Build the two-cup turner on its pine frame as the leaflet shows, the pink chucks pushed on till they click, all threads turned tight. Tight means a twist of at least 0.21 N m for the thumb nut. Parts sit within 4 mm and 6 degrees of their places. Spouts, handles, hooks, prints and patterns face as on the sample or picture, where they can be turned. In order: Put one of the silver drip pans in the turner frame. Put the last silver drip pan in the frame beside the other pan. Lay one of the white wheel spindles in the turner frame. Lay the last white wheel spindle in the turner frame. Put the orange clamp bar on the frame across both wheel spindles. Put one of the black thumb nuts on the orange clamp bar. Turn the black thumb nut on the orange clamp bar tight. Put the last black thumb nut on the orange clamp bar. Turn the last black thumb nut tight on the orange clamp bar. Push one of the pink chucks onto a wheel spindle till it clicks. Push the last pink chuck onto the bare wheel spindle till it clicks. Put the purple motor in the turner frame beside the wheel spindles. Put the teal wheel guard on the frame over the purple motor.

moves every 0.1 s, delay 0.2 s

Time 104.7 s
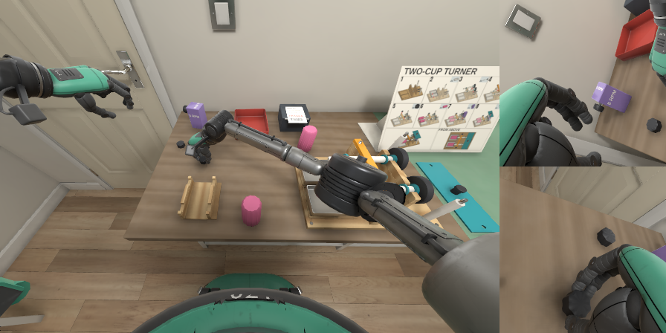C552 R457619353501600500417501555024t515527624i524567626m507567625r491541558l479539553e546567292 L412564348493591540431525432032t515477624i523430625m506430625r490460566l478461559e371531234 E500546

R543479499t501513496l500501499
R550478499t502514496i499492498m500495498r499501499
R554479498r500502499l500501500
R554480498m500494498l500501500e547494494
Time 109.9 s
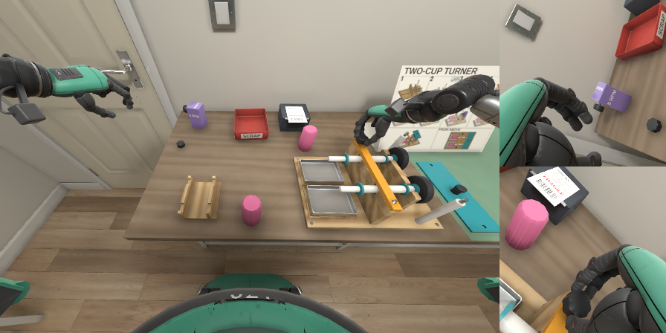C552 R590589348501600500492501600024t514527624i524566626m506566625r490543556l478542551e626542245 L412564348493591540431525432032t515477624i523430625m506430625r490460566l478461559e371531234 E500546

R500498501501541500500t503515496m500494498
R501498501500527500500t502507498i499496499m500497499
R501498501500513499500t501500500i500501500m500501500
Rt500499500
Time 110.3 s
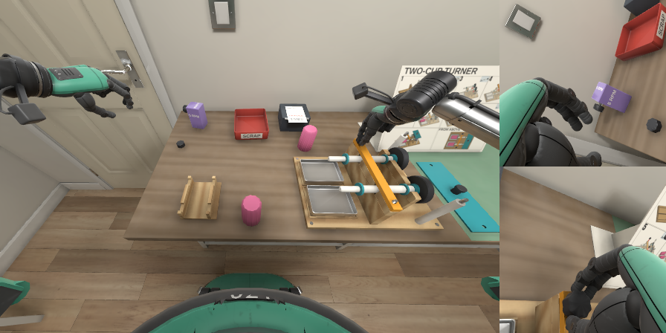C552 R590589348500600500552500586024t514527624i524565626m506566625r490543556l478542551e622548252 L412564348493591540431525432032t515477624i523430625m506430625r490460566l478461559e371531234 E500546

Rt500499500i500503500m500502500
Rt500499500i500503500m500503500
R500500500t500498500i500504500m500504500
Rt501495499i500506500m500505500r500499502l500499501
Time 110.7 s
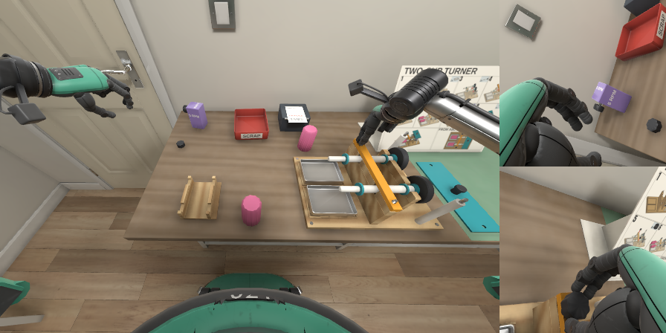C552 R590589348501600500557499582028t514524625i524567626m506568625r490543556l478542551e621550255 L412564348493591540431525432032t515477624i523430625m506430625r490460566l478461559e371531234 E500546

Rr500498506l501498505
Rt501498500i500503500r500498504l500498504
Rr500498506l501498506
Rr500499505
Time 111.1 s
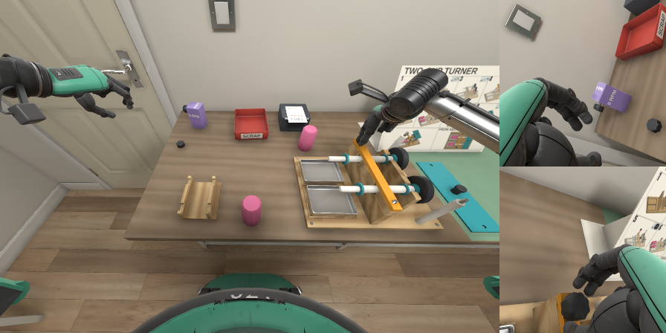C552 R590589348501600500557499582038t515520624i524573626m506573625r490542559l478540554e621550255 L412564348493591540431525432032t515477624i523430625m506430625r490460566l478461559e371531234 E500546

Rr500499505l501500504
Rr500500502l500500502
Rr500500501
hold
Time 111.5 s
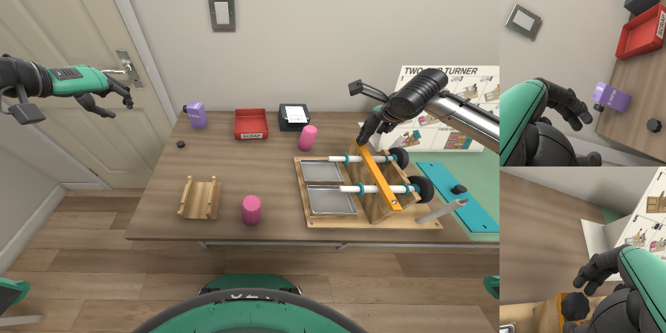C552 R590589348501600500557499582038t515520625i524574626m506573625r490540565l479539559e621550255 L412564348493591540431525432032t515477624i523430625m506430625r490460566l478461559e371531234 E500546

R500500500500491500500r500500501
R500500500499478500500
R501500499499464500500
R501500499500453501500
R501499499500448501500
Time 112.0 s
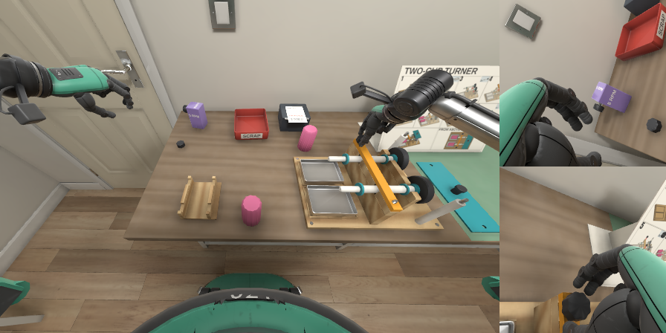C552 R590589348501600499545500589038t515520625i524574626m506573625r490540566l478539559e622548252 L412564348493591540431525432032t515477624i523430625m506430625r490460566l478461559e371531234 E500546

R501499500500448500500
R501499501501449500500
R500500501501449501500e495507514
R500499501500448501500
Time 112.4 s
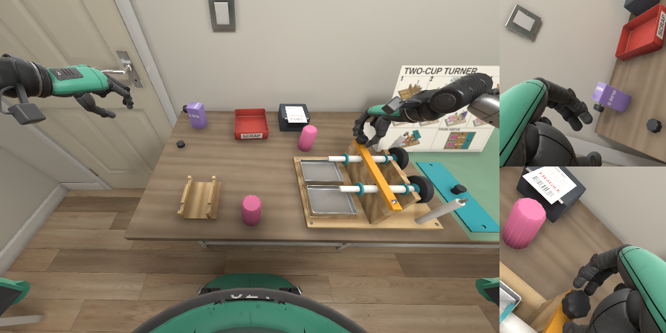C552 R590589348502600498478502598038t515520625i524574626m506573625r490540566l478539559e625543246 L412564348493591540431525432032t515477624i523430625m506430625r490460566l478461559e371531234 E500546

R500499501500446500500
R500500500500443500500
R499500500500442499500
R499500500500442499500
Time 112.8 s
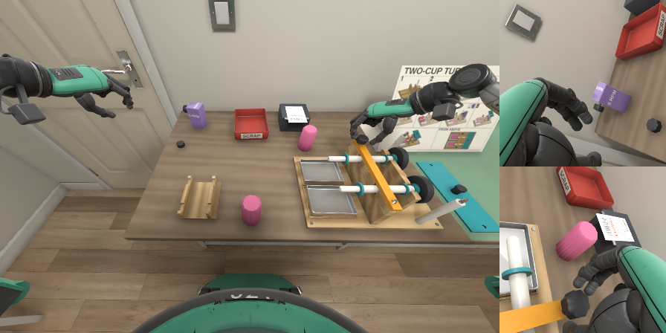C552 R590589348501600499418502558038t515520625i524574626m506573625r490540566l478539559e621548255 L412564348493591540431525432032t515477624i523430625m506430625r490460566l478461559e371531234 E500546

R499500500499442499500
R500500500499443498500t500504500i500496500m500498501e461484548
R499499500499453498500t500506500i500494500m500496501e470475536
R500499500499464498500t500506500m500496500e480469524
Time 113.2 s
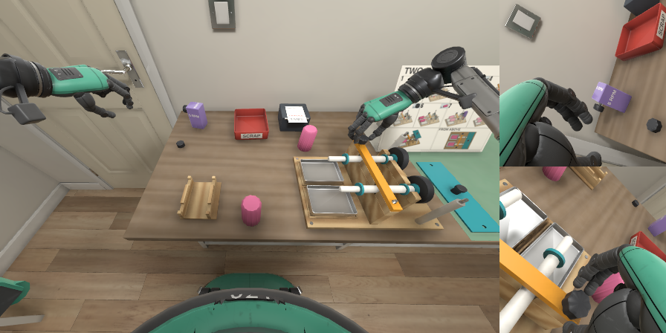C552 R590589348500600500402501480038t515520625i524574626m506573625r490540566l478539559e608551275 L412564348493591540431525432032t515477624i523430625m506430625r490460566l478461559e371531234 E500546

R502499499499477499500t500505500i500494500m500494500e488474514
R502499499500489499500t500505500i500494500m500494500
R501499500500506499500t500500499i499499500
R501500500500522500500t500504499i499497499m500498499
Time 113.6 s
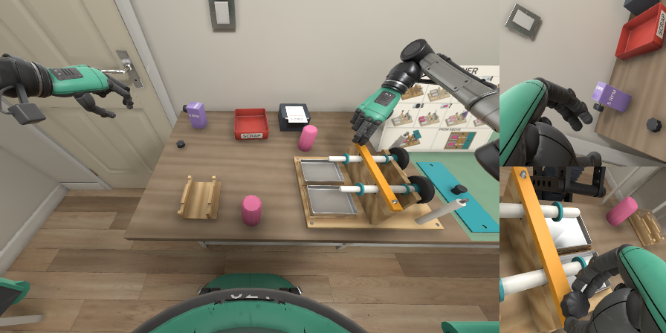C552 R590589348501600500426501432028t515526625i524568626m506569625r490540566l478539559e599540286 L412564348493591540431525432032t515477624i523430625m506430625r490460566l478461559e371531234 E500546

R502501500500537500500t501511497i499494498m500496498r500500498l501501499
R502501500501549500500t501516496i499491498m500493497r500500497l501500497
R501500500501557500500t502516496i498490498m500492497e542502452
R501500499501559501500i498490497r500500497l501500497
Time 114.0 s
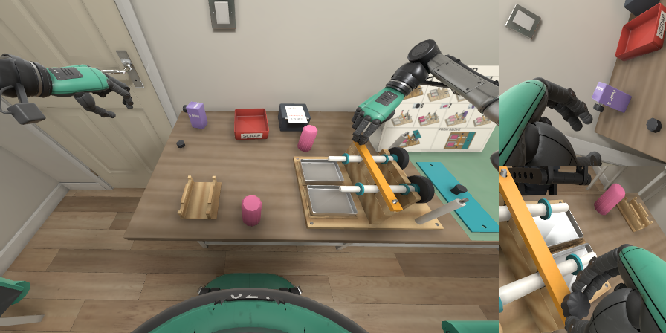C552 R590589348502600500412501452025t515527624i524567626m506567626r490540566l479539559e604541282 L412564348493591540431525432032t515477624i523430625m506430625r490460566l478461559e371531234 E500546

R501500499501559501500r500500497l501500498
R501500500501559501500l501500498
R501500500501557501500r500500497l500500498
R501499500502553501500
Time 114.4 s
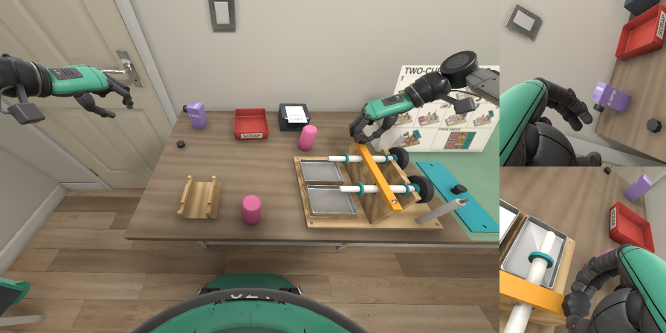C552 R590589348502600499405502530023t514528624i524566626m506567625r490540562l479539556e619541262 L412564348493591540431525432032t515477624i523430625m506430625r490460566l478461559e371531234 E500546

R501499500501549500500t503515496r500500497l500500498
R500500500501547500500
R500500500501547500500
R500500499501549500500r499501498l500501499
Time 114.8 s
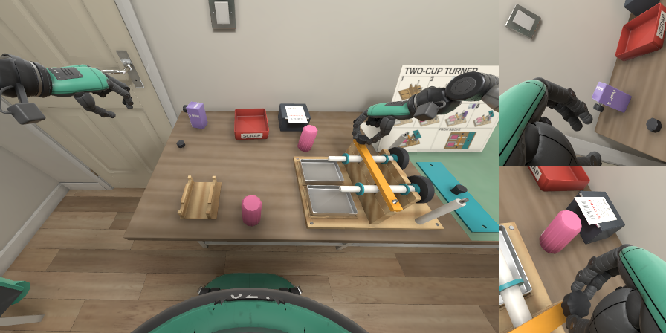C552 R590589348501600498451502587023t514528624i525567625m506567625r491540559l479539553e626537248 L412564348493591540431525432032t515477624i523430625m506430625r490460566l478461559e371531234 E500546

R500500500501551500500e497500512
R500499500501548500500
R500499500501542500500
R500499500501530500500t501507498i499495499m500496498
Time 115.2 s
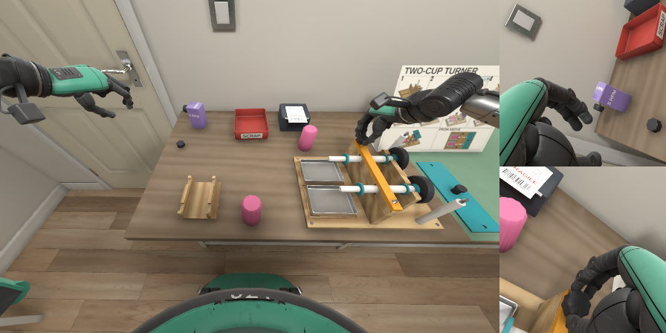C552 R590589348501600499517501599023t515528624i525567625m506567625r490541557l479540552e625537248 L412564348493591540431525432032t515477624i523430625m506430625r490460566l478461559e371531234 E500546

R500499500500515500500t499500500i500499500m500499500
Rt500499500i500501500m500501500
R500499500t500499500i500502500m500502500
R500499500500500500500t501499500i500503500m500503500
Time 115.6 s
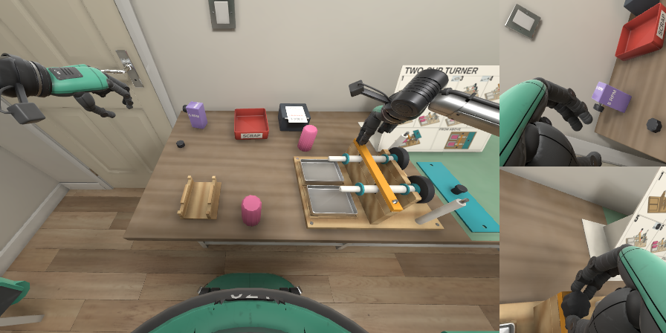C552 R590589348501600500557499582025t515527624i525567626m506567625r490541557l479540552e623539255 L412564348493591540431525432032t515477624i523430625m506430625r490460566l478461559e371530234 E500546

Rt500498500i500503500m500503500
R500500500t501494500i499505500m500505500r500500503l500499503
Rt500495500r500499504
Ri499502500
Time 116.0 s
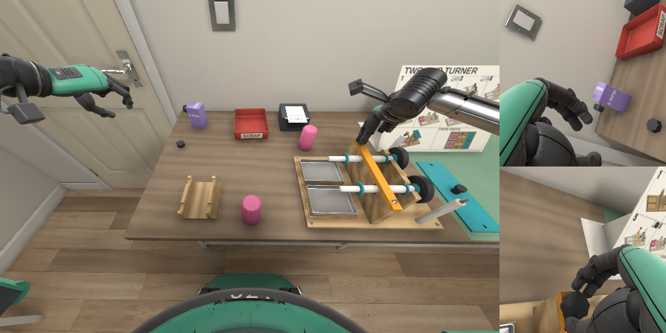C552 R590589348501600500558500582030t515525624i525570626m506570626r490541557l479540552e623539256 L412564348493591540431525432032t515477624i523430625m506430625r490460566l478461559e371530234 E500546

Rt500499500r500500505l501500505
hold
hold
R500500500500486500500r500500502l500500502
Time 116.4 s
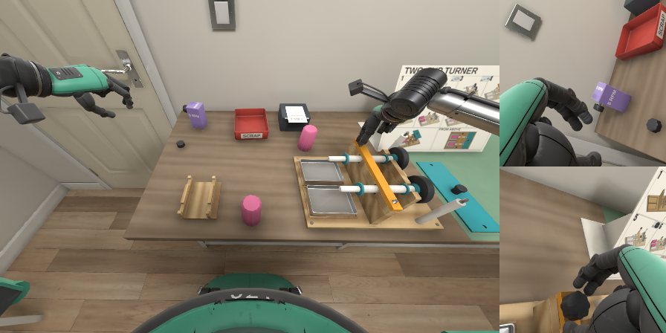C552 R590589348501600500558500582038t515520624i524573626m506574625r490540562l479539557e623539255 L412564348493591540431525432032t515477624i523430625m506430625r490460566l478461559e371530234 E500546

R500500500500472500500r500500502
R501500499500459500500
R501499499500452500500
R501499500500450500500
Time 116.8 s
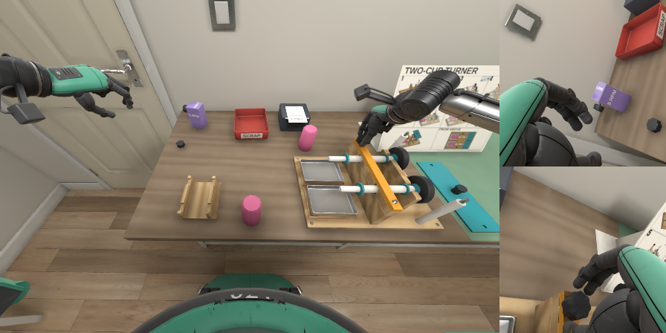C552 R590589348501600499535500594038t515520624i524573626m506574625r490540565l479539559e624538252 L412564348493591540431525432032t515477624i523430625m506430625r490460566l478461559e371530234 E500546

R501499501501452501500
R501499501501453501500
R501499501501452501500
R500499501500451500500
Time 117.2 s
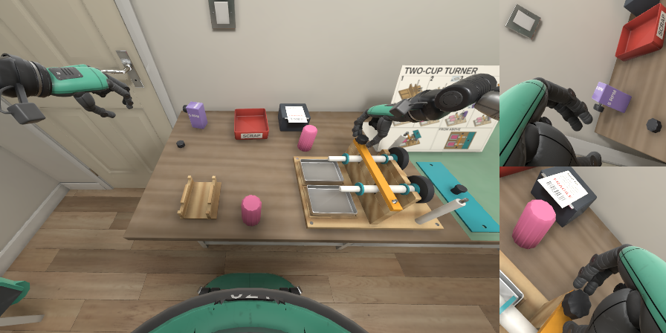C552 R591589348501600499468501595038t515520624i524573626m506574625r490540566l479539560e626536246 L412564348493591540431525432032t515477624i523430625m506430625r490460566l478461559e371530234 E500546

R500500501500448500500
R500499501500445500500e482508541
R499500501500443500500
R499499501500442500500
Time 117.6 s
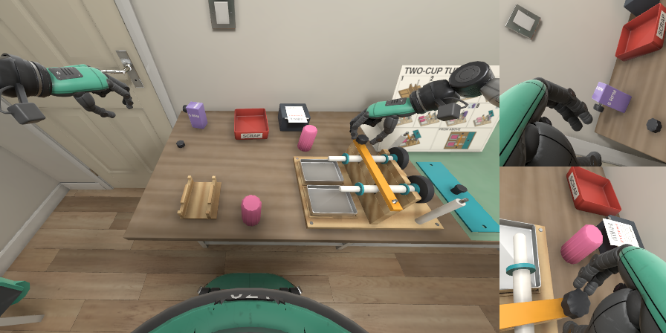C552 R591589348501600499414501551038t515520624i524573626m506574625r490540566l479539560e623539254 L412564348493591540431525432032t515477624i523430625m506430625r490460566l478461559e371530234 E500546

R499500500500441499500
R500499500500443499500t500502500i500497500m500497500
R500499500499450498500t500505500i500494500m500495500e461491541
R499499500499460498500t500505500i500494500m500495500
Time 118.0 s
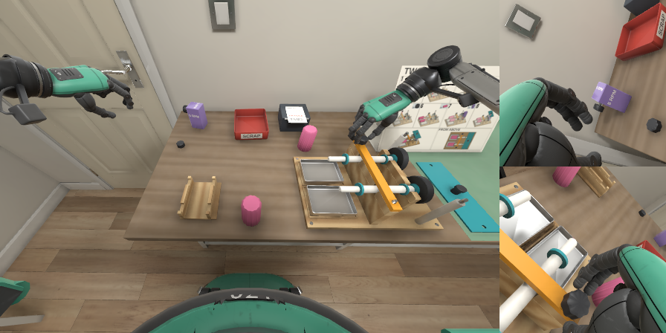C552 R590589348500600501404500472038t515520624i524573626m506574625r490540566l479539560e611542274 L412564348493591540431525432032t515477624i523430625m506430625r490460566l478461559e371531234 E500546

R500498500499476498500t500505500i500494500m500495500
R501499500500492499500t500504500i500494500m500495500
R502500500500511499500t500504500i500498500m500495500
R502501499500526499500t500499500m500494500
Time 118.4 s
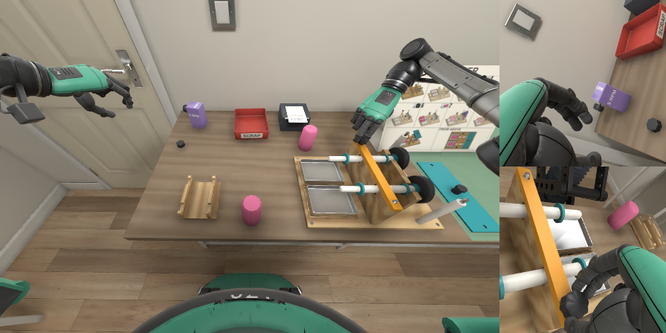C552 R590588348500600500428500431027t515525624i524567626m506568626r490540566l479539560e599539286 L412564348493591540431525432032t515477624i523430625m506430625r490460566l478461559e372530234 E500546

R502501499500541500500t501504499i499495498m500498499
R502501500500552500500t502510498i499492498m500496498r500500498l500500498e540503458
R502501500500558500500t503517496i499490498m500494497r500500497l501500497
R502500499501559501500i498489498m500493497
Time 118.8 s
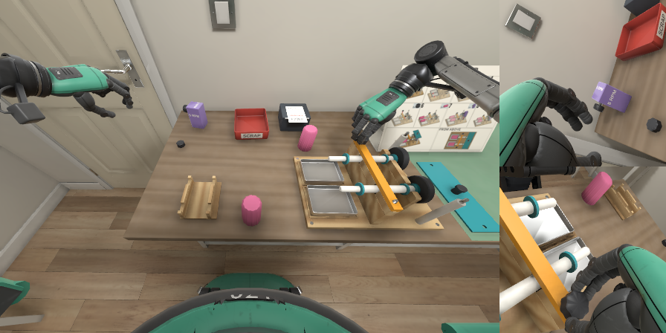C552 R590589348501600500406501466025t514526624i524566626m506565626r490540566l479539560e606541281 L412564348493591540431525432032t515477624i523430625m506430625r490460566l478461559e372530234 E500546

R502500499501559501500i498489497r500500497l501501497
R501500499501559501500t503515496r500500497
R501500499501556501500l500500498
R500500499501552501500r500500497l500500498
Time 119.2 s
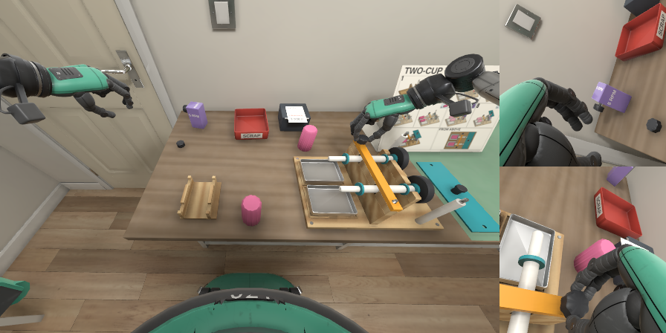C552 R590589348501600499411502545023t514528624i524566626m507565625r490540562l479540556e620541261 L412564348493591540431525432032t515477624i523430625m506430625r490460566l478461559e371530234 E500546

R500500499501549501500
R499500499501547500500r500501497l500501498
R499500499500547500500
R499500499500550500500e498499507
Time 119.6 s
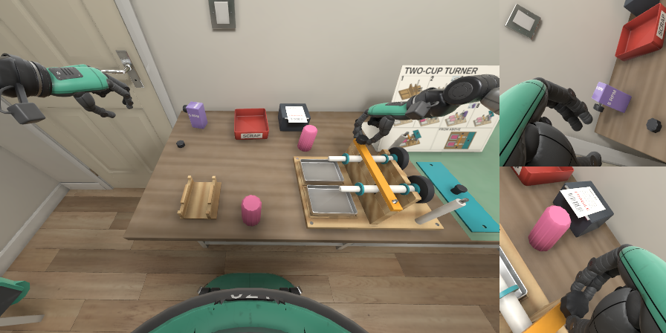C552 R591589348501600499463501593022t514527624i524566626m507565625r490540559l479540554e626537247 L412564348493591540431525432032t515477624i523430625m506430625r490460566l478461559e371530234 E500546

R499500500500552500500t504515495r500501498l500501498
R499500500501548500500
R499500500501539499500t503513497i498492498m499495498r500501499
R499499500500524499500t501505499i499497499m500498499r500500501l500500501
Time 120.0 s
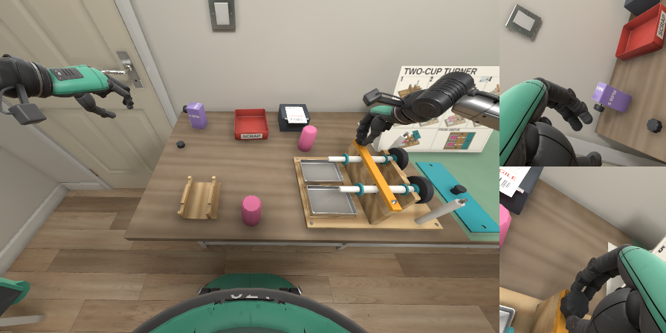C552 R591589348500600499532501595023t514527624i524565626m507564625r490541557l478541552e625537249 L412564348493591540431525432032t515477624i523430625m506430625r490460566l478461559e371531234 E500546

Rt500500501i500501500m500501500r500499501
Rt500499500i500502500m501502500
Rt500499500i500502500m500502500l500499501
R499500500500500500500t500499500i500503500m500503500
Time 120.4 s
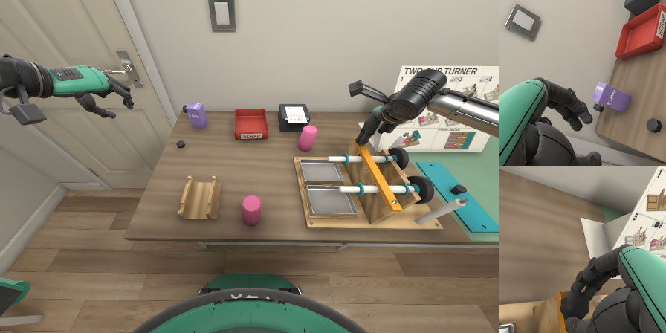C552 R591589348501600500558500582025t514525625i524566626m506565625r490541557l478541552e623539255 L412564348493591540431525432032t515477624i523430625m506430625r490460566l478461559e371531234 E500546

Rt501496500i500506500m500505500r500500501
Rt501494500i500506500m500506500r500500504l501499503
Rt501495500r500499504l501499504
Rt501498500r500500506l501499503
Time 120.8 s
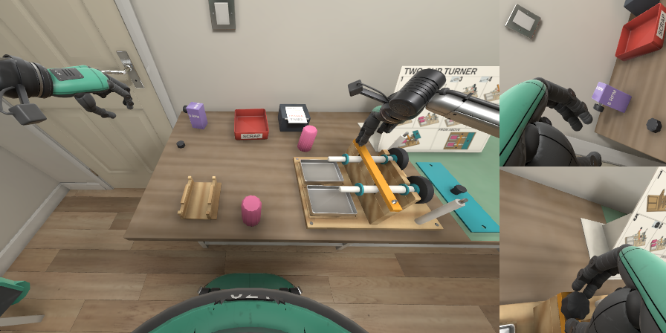C552 R590589348501600500558500582032t514523625i524571626m507570625r490541558l478540553e623539256 L412564348493591540431525432032t515477624i523430625m506430625r490460566l478461559e371531234 E500546

hold
Rr499501503l500500502
Rt500501500r500500502
Rr500500502
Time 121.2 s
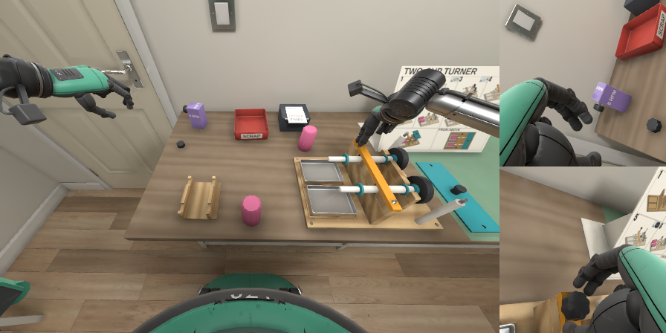C552 R590589348501600500558500582039t515520625i524574626m507573625r490540564l479539557e623539256 L412564348493591540431525432032t515477624i523430625m506430625r490460566l478461559e371531234 E500546

Rl500500502
R501500500500498500500
R501500500500488500500
R500500500500474500500
R500499499500461500500i500499500
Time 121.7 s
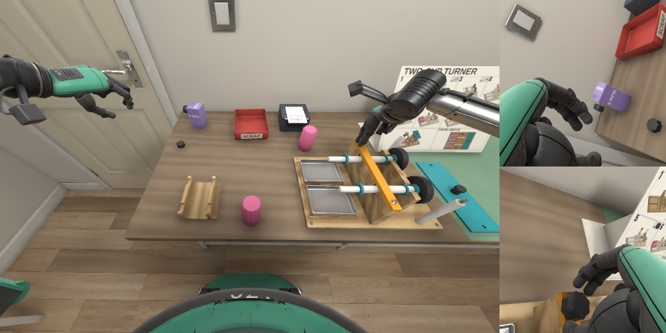C552 R590589348501600500556500583038t515520625i524574626m507573625r490540566l478539559e623539255 L412564348493591540431525432032t515477624i523430625m506430625r490460566l478461559e371531234 E500546

R501499499500453500500
R501499500500450500500
R501499501501451501500
R501499501501453501500
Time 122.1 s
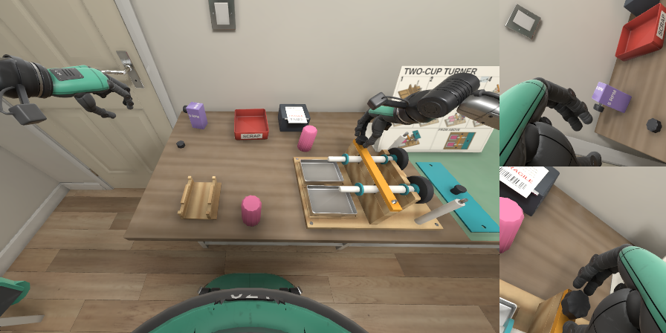C552 R590589348501600499503501600037t515520625i524573626m507573625r490540566l478539559e626537248 L412564348493591540431525432032t515477624i523430625m506430625r490460566l478461559e371531234 E500546

R501500501501453501500
R500500501500452500500e493504523
R500500501500449500500
R500498501500445500500
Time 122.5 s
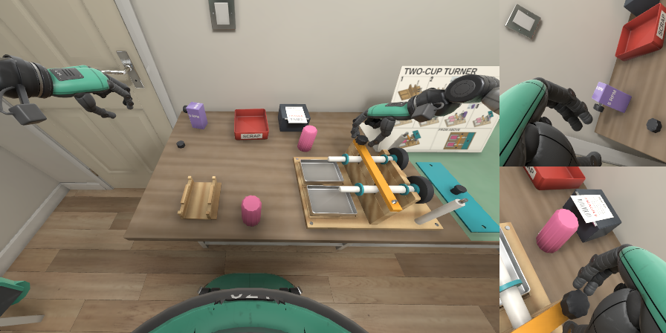C552 R591590348501600500440501580037t515520625i524573626m507573625r490540566l478539559e625538248 L412564348493591540431525432032t515477624i523430625m506430625r490460566l478461559e371531234 E500546

R499500500500442500500
R499500500500442500500
R499500500500442500500e463500553
R500499500500442499500t500502500i500496500m500499500
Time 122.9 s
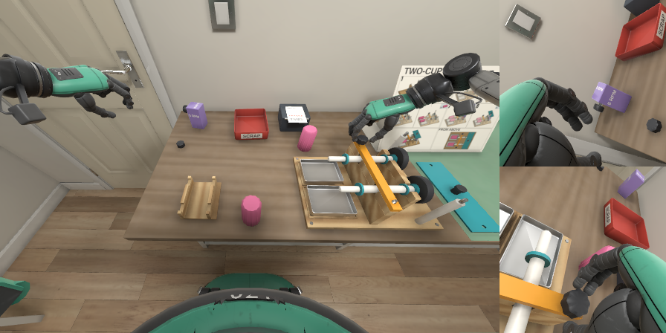C552 R591589348500600500401500514037t515520625i524573626m507573625r490540566l478539559e619541263 L412564348493591540431525432032t515477624i523430625m506430625r490460566l478461559e371531234 E500546

R500499500500449499500t500506500i500493500m500495500
R499500500499459498500
R500499500499475498500t500505500i500498499m500495500
Rt500505500m500495500
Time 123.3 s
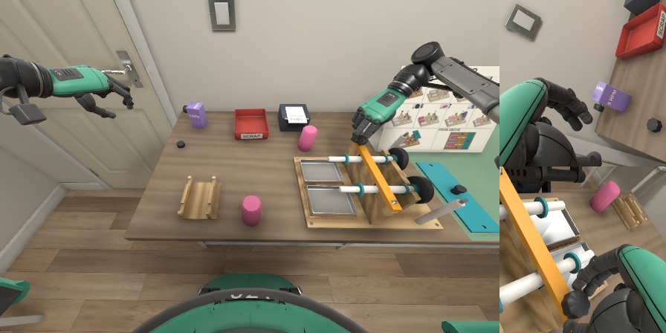C552 R590589348499600500418499443031t515523625i524569626m507570625r490540566l478539559e604541282 L412564348493591540431525432032t515477624i523430625m506430625r490460566l478461559e371531234 E500546

R502500500500508499500t500500499m500495500
R501501500500524499500t500504499i499496499m500498499
R502501499500540500500t501510497i499492499m499496498r500500497l501500498e533504471
R502501499500551500500t501516496i499490498m499493497
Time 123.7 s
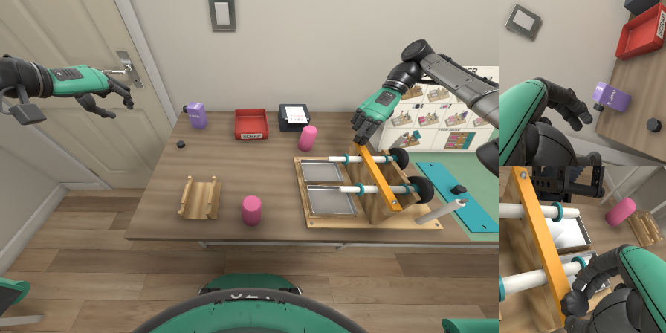C552 R590589348500600500422500438027t515526624i524569625m507567626r490540566l478539559e599540286 L412564348493591540431525432032t515477624i523430625m506430625r490460566l478461559e372531234 E500546

R502500499500557500500l501501497
R501500500501559500500m500492497r500500497l501500497
R501500500501560501500i498492498e533493447
R501500500501559501500t502514496r500500497l500500498
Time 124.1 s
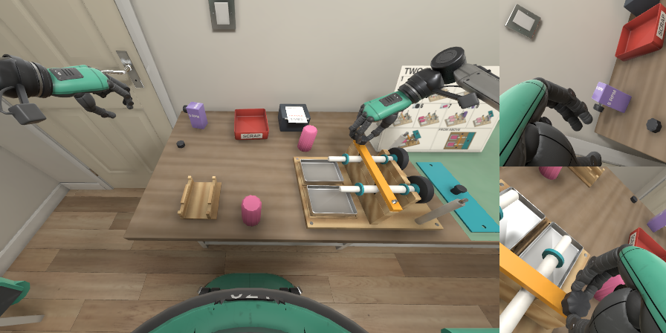C552 R590589348501600499400501503023t514528624i525567625m506567625r490540563l479540557e613542272 L412564348493591540431525432032t515477624i523430625m506430625r490460566l478461559e371531234 E500546

R501500500501556501500r500500497l500500498
R501500500501552500500
R501500500501549500500r500500497l500501498
R500500500501547500500
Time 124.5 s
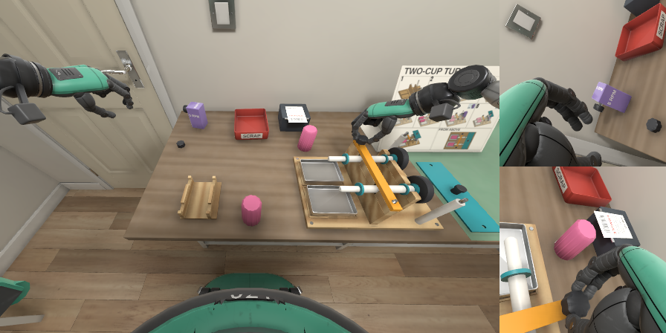C552 R591589348501600499433501574023t515528624i524567625m506567625r491540560l479540554e624538252 L412564348493591540431525432032t515477624i523430625m506430625r490460566l478461559e371531234 E500546

R500500500500547501500
R500500500500549501500r499501499l500501498
R500500501500551500500
R500500501501547499500e493504522
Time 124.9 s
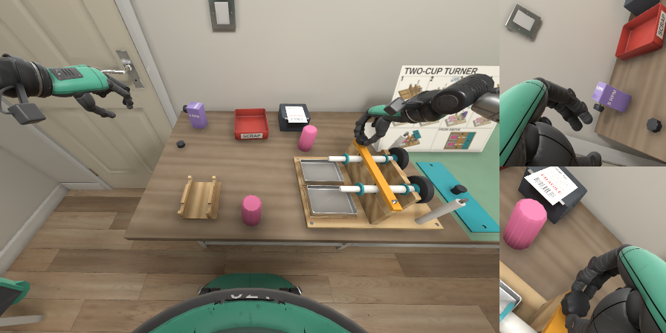C552 R591589348500600499494501600023t515528624i524567625m506567625r491540558l479541552e626536246 L412564348493591540431525432032t515477624i523430625m506430625r490460566l478461559e371531234 E500546

R501500501501541499500t501513497i499493498m500494498r500501499
R501499501500527500500t501506499i500497499m500497499
R501499501500512500500t500501500i500501500m500501500r500499500
R501500500500503500500t501500500i500502500r500499501l500500501
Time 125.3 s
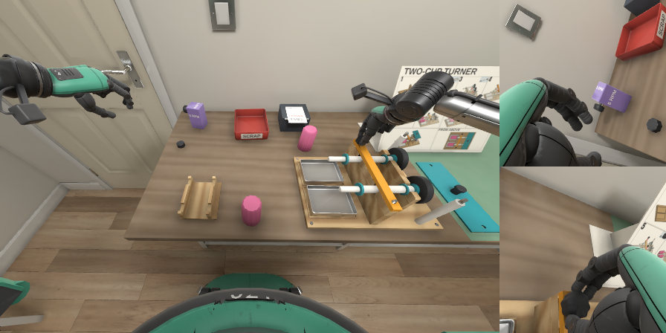C552 R590589348501600500553499585024t515527624i524566625m506566625r490541557l478541551e624538253 L412564348493591540431525432032t515477624i523430625m506430625r490460566l478461559e372531234 E500546

Rt501500499i500503500m500503500
R500500500t501499499i500503500m500503500
Rt500497499i500504500m500504500
Rt500495500i500504500m500504500r500500502l501498502
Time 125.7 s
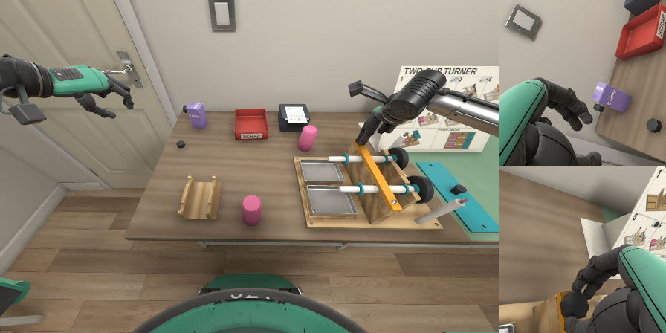C552 R591589348501600500558499582028t515525624i524568625m506568625r490541557l478541552e623539255 L412564348493591540431525432032t515477624i523430625m506430625r490460566l478461559e371531234 E500546

Rr500501504l500499503
Rr500500505l501498505
Ri499501500l500500504
Rl500500502
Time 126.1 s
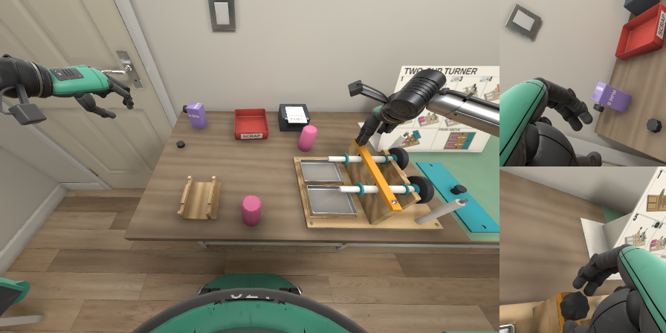C552 R590589348501600500558500582037t515521624i524572625m506573625r490541560l478540554e623539255 L412564348493591540431525432032t515477624i523430625m506430625r490460566l478461559e371531234 E500546

Rr500500502l500500502
Rr500500502l501499502
Rr500500502
Rr500500502
R500500500500490500500l500500501
R500500500500477500500
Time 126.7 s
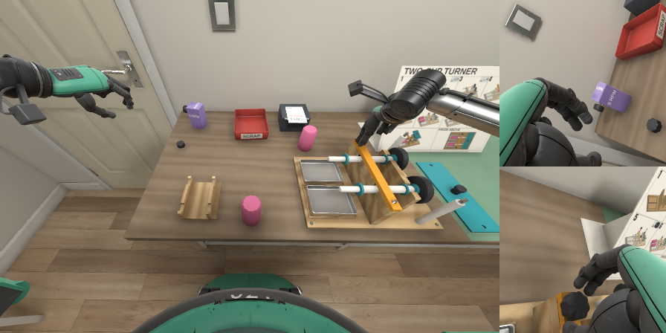C552 R590589348501600500558500582038t515520624i523573625m506573625r490540565l479539559e623539255 L412564348493591540431525432032t515477624i523430625m506430625r490460566l478461559e371531234 E500546

R501500499500463500500
R501500499500454500500
R502500500500450500500
R501499501500451500500
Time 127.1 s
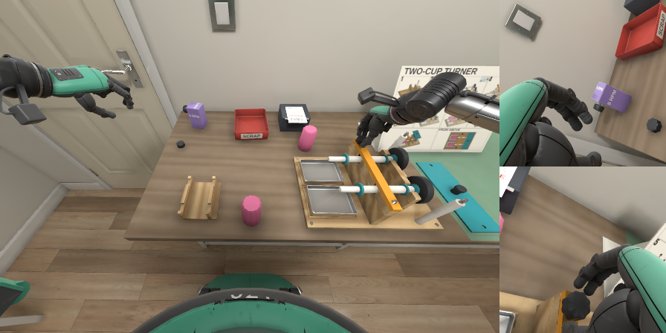C552 R590590348501600499524500597038t515520624i523573625m506573625r490540566l479539560e625538250 L412564348493591540431525432032t515477624i523430625m506430625r490460566l478461559e371531234 E500546

R501499501501453500500
R500499500501453501500
R500499500500452501500
R500500500500449500500e490506529
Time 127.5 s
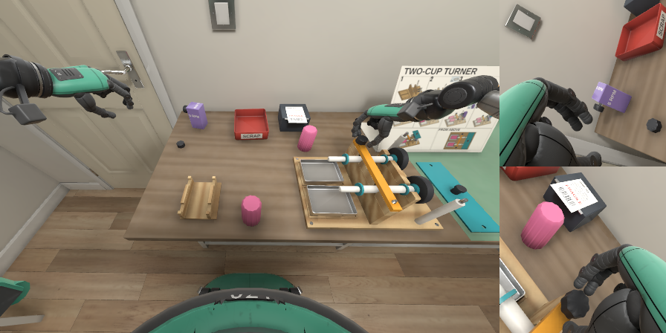C552 R591590348502600500457501590038t515520624i523573625m506573625r490540566l479539560e626537246 L412564348493591540431525432032t515477624i523430625m506430625r490460566l478461559e371531234 E500546

R500500501500446500500
R500499501500443500500
R499500501500442500500
R499500500500442499500e465502553
